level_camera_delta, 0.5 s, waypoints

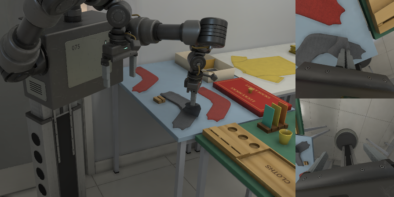R -79 442 1071, 0 100 0, -64 0 -77, 110. L 229 725 1481, 1 100 3, -32 4 -95, 3. Base. Camera 822, 1 43 90, 100 -3 0

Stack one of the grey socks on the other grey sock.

R499500501 L446560448506506497498 B500500500
